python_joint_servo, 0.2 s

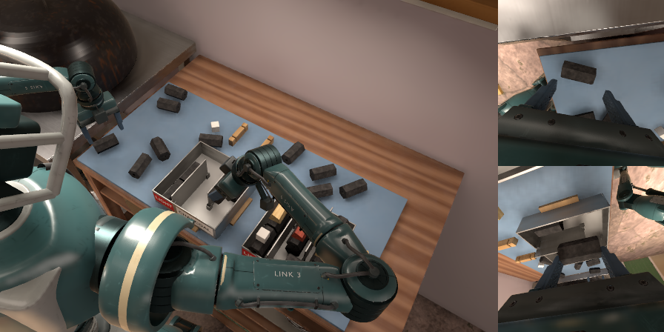R joints 66 77 -74 129 -86 58 -24, 367 -202 159, 15 49 -86, -95 31 0, 70. L joints 82 45 -95 95 -96 80 -75, 480 218 88, -2 -1 -100, 81 -58 -1, 87. Torso joints 459. Base. Camera -118 -409 944, 57 17 -80, 30 -95 1
right.servo_j([1.152, 1.346, -1.297, 2.254, -1.506, 1.021, -0.427])
right.gripper.move(0.070)
left.servo_j([1.429, 0.786, -1.654, 1.650, -1.667, 1.402, -1.315])
left.gripper.move(0.087)
torso.move(0.459)
base.move(0.000, 0.000, 0.000)

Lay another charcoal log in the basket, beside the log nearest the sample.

right.servo_j([1.125, 1.332, -1.311, 2.258, -1.524, 0.985, -0.451])
right.gripper.move(0.065)
left.servo_j([1.413, 0.820, -1.661, 1.654, -1.696, 1.374, -1.356])
